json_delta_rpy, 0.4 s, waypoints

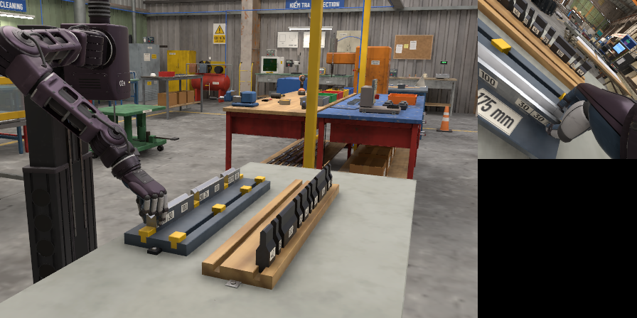R 344 -466 51, 2 2 -100, 95 -30 2, 12, tips 12 21 104, 13 54 105, 5 38 52, -9 36 47, -18 35 43. Base. Camera 626 -1378 404, -10 97 -22, 99 11 2

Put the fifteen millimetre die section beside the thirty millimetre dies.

{"arm": {"position": {"x": -0.2, "y": -1.1, "z": 0.7}, "rotation": {"roll": 0.0, "pitch": 0.1, "yaw": 0.0}, "grip": 0.30, "thumb": {"thumb_x": -0.1, "thumb_y": -9.6, "thumb_z": 0.2}, "index": {"index_x": -0.3, "index_y": 11.7, "index_z": 0.3}, "middle": {"middle_x": 0.0, "middle_y": 0.0, "middle_z": 2.0}, "ring": {"ring_x": 0.0, "ring_y": 0.0, "ring_z": 1.0}, "little": {"little_x": 0.0, "little_y": 0.0, "little_z": 1.0}}, "base": {"forward": 0.0, "left": -0.2, "turn_left": 0.0}}
